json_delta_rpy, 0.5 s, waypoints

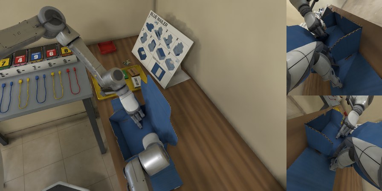R 603 -102 28, 32 -5 -95, 19 98 1, 0, tips 18 41 122, 21 55 122, 7 49 65, -11 47 60. L 625 108 13, 32 -3 -95, 4 100 -2, 82, tips 9 11 132, 23 -116 133, 7 -58 133, -12 -60 131. Base. Camera 372 -407 795, 34 59 -74, 86 -50 -1

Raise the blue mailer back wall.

{"right": {"position": {"x": 2.4, "y": -1.6, "z": -8.5}, "rotation": {"roll": 0.2, "pitch": 1.0, "yaw": -0.1}, "thumb": {"thumb_x": 1.1, "thumb_y": 19.4, "thumb_z": -9.3}, "index": {"index_x": 2.1, "index_y": -14.7, "index_z": -9.7}, "middle": {"middle_x": -0.2, "middle_y": -1.0, "middle_z": 3.8}, "ring": {"ring_x": 0.6, "ring_y": 0.1, "ring_z": 0.5}}, "left": {"position": {"x": 1.4, "y": 2.3, "z": -11.5}, "rotation": {"roll": 5.5, "pitch": 0.2, "yaw": -0.6}, "grip": 0.63, "thumb": {"thumb_x": -0.2, "thumb_y": -0.9, "thumb_z": 0.2}, "index": {"index_x": 6.7, "index_y": 15.0, "index_z": 4.4}, "middle": {"middle_x": 0.0, "middle_y": -1.0, "middle_z": 2.2}, "ring": {"ring_x": 0.0, "ring_y": 0.6, "ring_z": -0.9}}}
